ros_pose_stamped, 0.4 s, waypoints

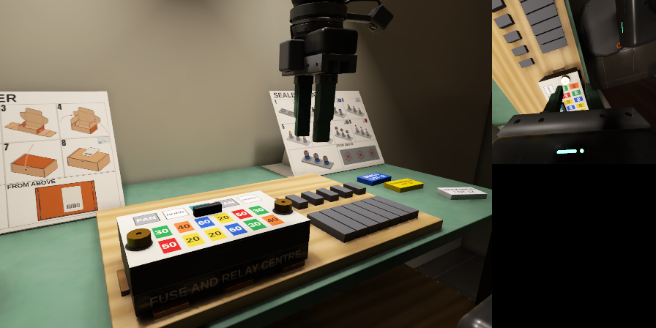R 370 133 216, 0 0 -100, -97 24 0, 42. Camera 71 415 270, 83 -50 -25, -51 -86 0
pose: {position: {x: 0.3703, y: 0.1326, z: 0.2158}, orientation: {x: -0.615, y: 0.788, z: 0.000, w: 0.001}}
gripper: {position: 0.0423}

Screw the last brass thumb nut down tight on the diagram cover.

pose: {position: {x: 0.3680, y: 0.1313, z: 0.2180}, orientation: {x: -0.616, y: 0.787, z: 0.001, w: -0.002}}
